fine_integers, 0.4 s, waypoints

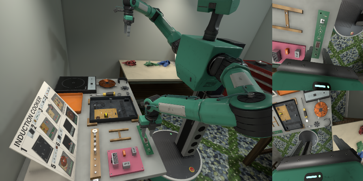R 488 -368 483, 0 0 -100, 0 -100 0, 110. L 461 267 74, -1 1 -100, -100 0 1, 34. Base. Camera 724 765 661, -27 -82 -50, -96 25 12
48816,-36772,48349,-31406,21,32,11000,46084,26717,7394,22236,-22185,-132,3416,0,0,0

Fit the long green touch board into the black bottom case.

48781,-36736,48380,-31410,21,7,11000,46033,26578,2833,22218,-22167,-11,3416,3,2,0
